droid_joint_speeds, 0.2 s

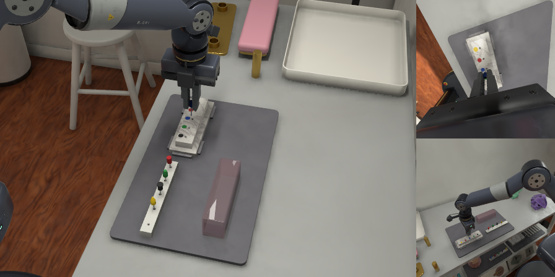R joints -52 59 54 0 68 140, 422 472 83, -1 0 -100, 100 4 -1, 9. Torso joints 454. Camera 691 -339 833, -19 68 -71, 96 27 0

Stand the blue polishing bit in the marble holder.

[0.02, 0.03, -0.01, 0.00, -0.02, -0.02, 0.95, 0.000]
